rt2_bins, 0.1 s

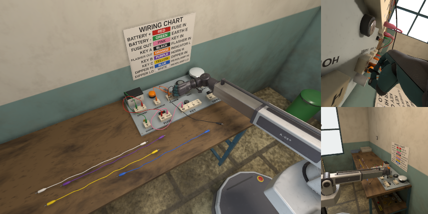R 842 326 67, 77 52 -38, -57 82 -2, 0, tips 18 37 104, 19 56 103, 7 32 74, -8 29 66, -17 31 59. Base. Camera 119 691 841, 61 -23 -76, -38 -92 -3

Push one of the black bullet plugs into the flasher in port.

0 128 128 128 128 128 128 255 128 129 127 128 128 128 128 128 127 128 128 127 128 128 128 128 128 128
